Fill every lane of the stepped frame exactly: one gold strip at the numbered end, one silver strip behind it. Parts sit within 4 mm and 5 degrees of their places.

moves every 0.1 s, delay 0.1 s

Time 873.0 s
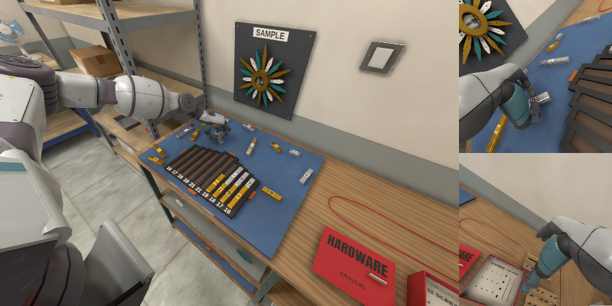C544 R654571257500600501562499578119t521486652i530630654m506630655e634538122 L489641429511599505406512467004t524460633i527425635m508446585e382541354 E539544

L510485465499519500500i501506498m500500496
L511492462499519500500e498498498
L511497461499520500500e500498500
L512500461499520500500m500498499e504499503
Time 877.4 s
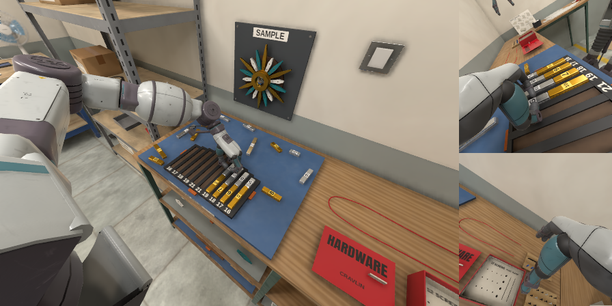C544 R654572257500600501562499578119t521486652i530630654m506630655e634538122 L502643377503599484420512558006t524460633i527424636m509444579e393544361 E539544

L505478496501491500500t500502500m500500507
L510479492502485500500m500500507
L515487488502481501500i500500499m500500507
L519495486502479501500m500501506
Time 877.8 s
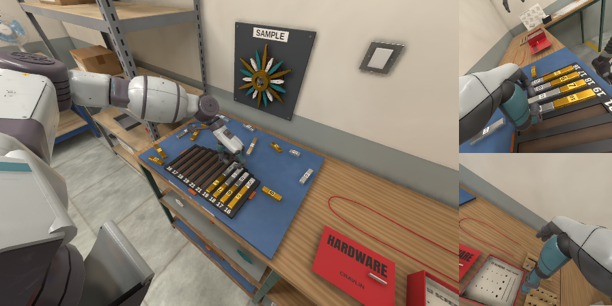C544 R654572257500600501562499578119t521486652i530630654m506630655e634537123 L505635376505599487412510546010t524463633i526421636m509444586e388541358 E539544

L521500484502479501500m500501505
L521501485502479500500
L520500485502480500500e498493499
L520500485502480500500m500500501
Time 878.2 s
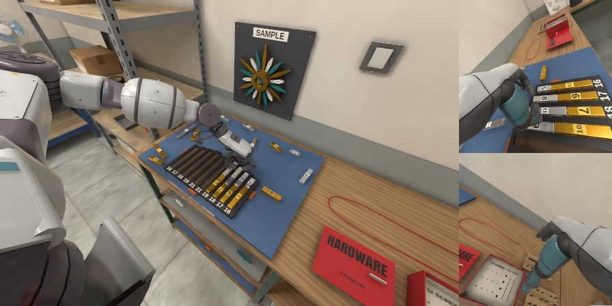C544 R654572257500600501562499578119t521486652i530630654m506630655e634537122 L513635370506599491402508519009t524463633i526421635m509446592e385540356 E539544

L520499485502481501500
L518500485502482501500e505504503
L518500486501482501500e505511503
L518501486501481501500e507517504
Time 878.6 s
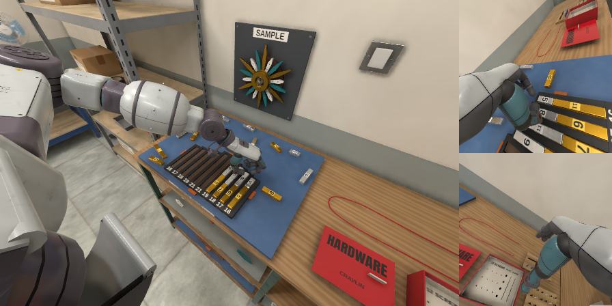C544 R654572257500600501562499578119t521486652i530630654m506630655e634537123 L521634364506600495400506493009t524463633i526421635m509446593e387538357 E539544

L520500487501481501500e511516507
L520500486502480501500e517516509
L522499486502479502500e522513513
L522499485502479502500
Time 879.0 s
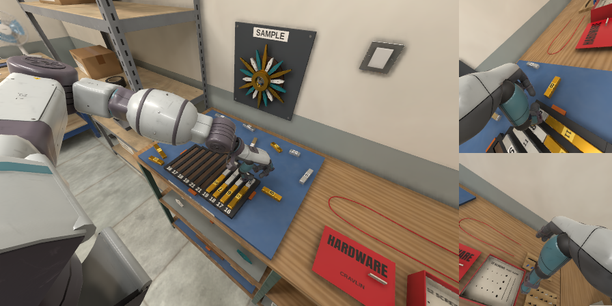C544 R654571257501600501562499578119t521486652i530630654m506630655e634538123 L529634359505600498406504467009t524463633i526421635m509446593e391544360 E539544

L522501485501479502500
L522500485501478502500
L521503485501478502500
L519509486501479502500
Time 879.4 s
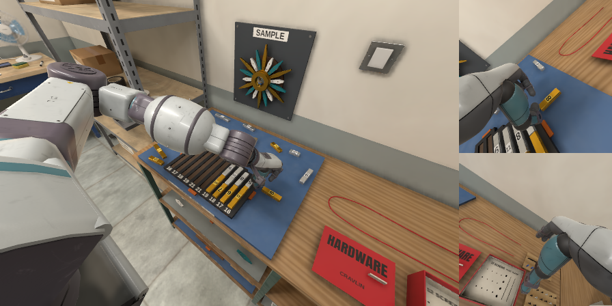C544 R654571257501600501562499578119t521486652i530630654m506630655e634537123 L538634353503600500419502441009t524463633i526421635m509446593e404549366 E539544

L516515488500481502500
L512516492500484502500e536513510
L506514496500489502500e526509506
L502508499e513505502
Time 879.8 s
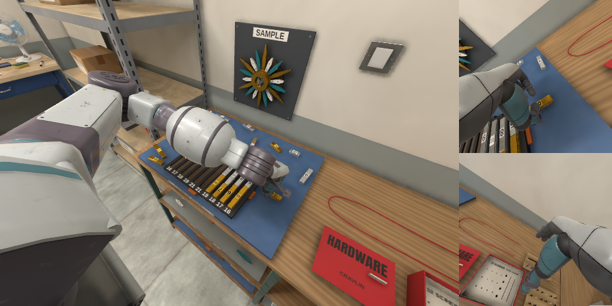C544 R654572257501600501562499578119t521486652i530630654m506630655e634537123 L543639349501600500436500423009t524463633i526421635m509446593e420556371 E539544

hold
hold
hold
hold
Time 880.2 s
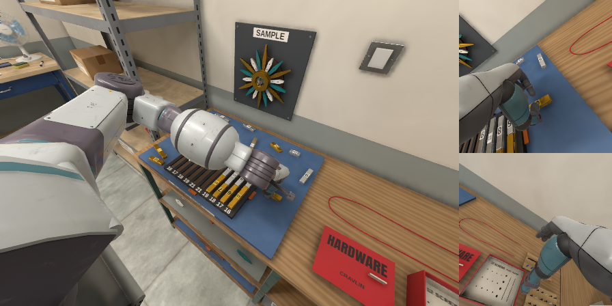C544 R654572257501600501562499578119t521486652i530630654m506630655e634537123 L544641349500600500438500422009t524463633i526421635m509446593e423557372 E539544

hold
L501505499
L500510498
L500513498
L500511499t500498500i500501500
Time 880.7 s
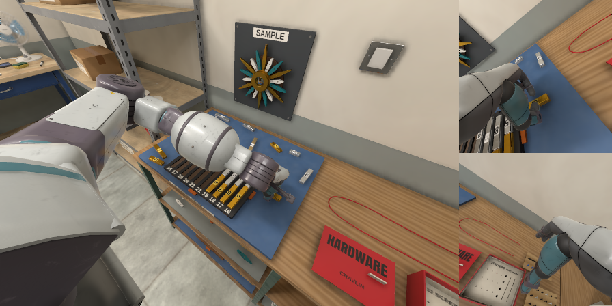C544 R654572257500600501562499578119t521486652i530630654m506630655e634537123 L544643348500600500438500422009t524463633i526421635m509446593e424559372 E539544

L500508500t501495500i501505500
L500504500
Li500505500
Lt500501500i500501500
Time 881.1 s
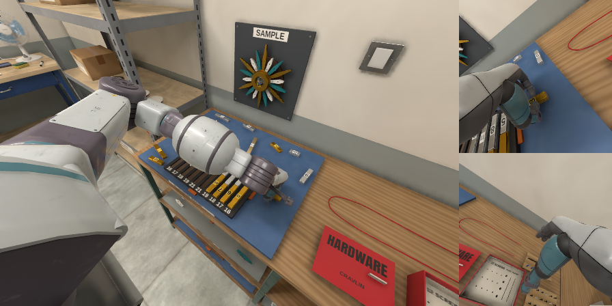C544 R654572257500600501562499578119t521486652i530630654m506630655e634538123 L544646348500600500438500422004t524460634i527425636m509446593e424560372 E539544

L500501500t500499499i500502499m500500498
Lt501496498i501504498m500501496
Lt501495498i501504498
L500496500t501494498i501506498m500500496
L499487500500501500500m500500496
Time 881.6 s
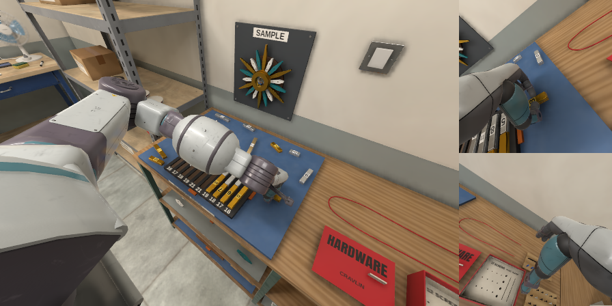C544 R654572257500600501562499578119t521486652i530630654m506630655e634538123 L544646348500600500438500422004t524460633i527425635m509447589e424560372 E539544

L495479501501506500500m500500496e487485499
L488475503501512500500m500500496e472478496
L479478505501517499500e457477490
L471483506500520499500m500500496e446479483
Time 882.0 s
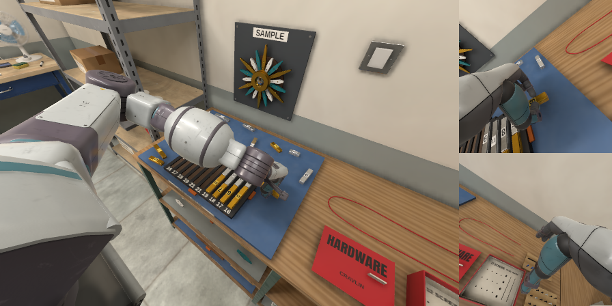C544 R654572257500600501562499578119t521486652i530630654m506630655e634537123 L541638349500600501430501429004t524460634i527426636m509446584e419556371 E539544

L467489507500521499500e442482478
L466494508500521498500m500499497e444485474
L466499507500521498500e447487473
L466501507500521499500e453488473
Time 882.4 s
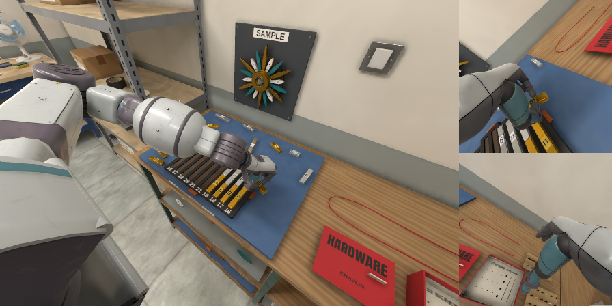C544 R654572257500600501562499578119t521486652i530630654m506630655e634538123 L528634351502600502412503452004t524460634i527426636m509446580e398548363 E539544

L467500508500521499500t500494497m500499499e457489473
L466501508499521499500e461491473
L467500509499520499500e466492475
L468500508499519499500
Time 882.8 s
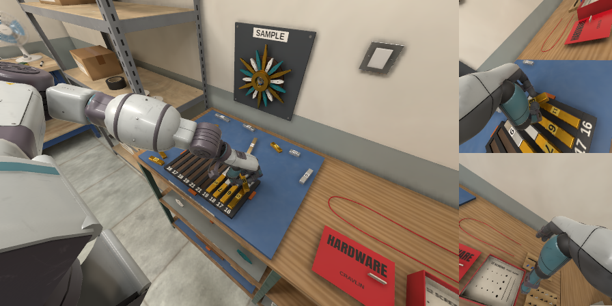C544 R654572257500600501562499578119t521486652i530630654m506630655e634538123 L515634354504600501402504479005t524460634i527426636m509444579e380544353 E539544

L470500508500519499500
L470501507499519499500
L470500508499519499500
L468501508499520499500
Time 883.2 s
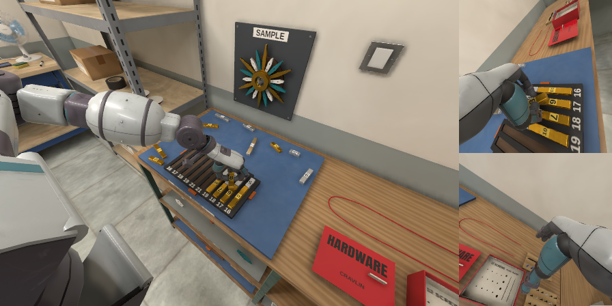C544 R654572257500600501562499578119t521486652i530630654m506630655e634538123 L503634357506600500400506505005t524460633i527426636m509444579e370542344 E539544

L467501508499521499500
L467501508499521499500
L468501508499521499500
L470505507499521499500
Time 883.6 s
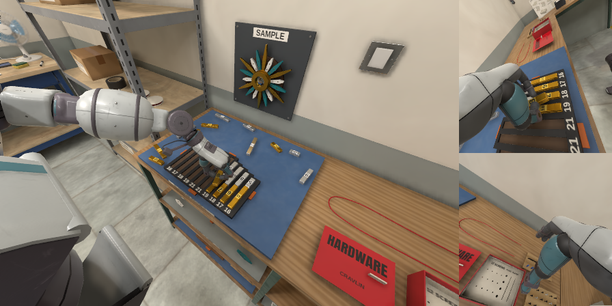C544 R654572257500600501562499578119t521486652i530630654m506630655e634538123 L490634360509600498406509533005t524460633i527426636m509444579e364542338 E539544

L474510506498520500500
L481514504498517501500
L489514503499513501500
L495509501
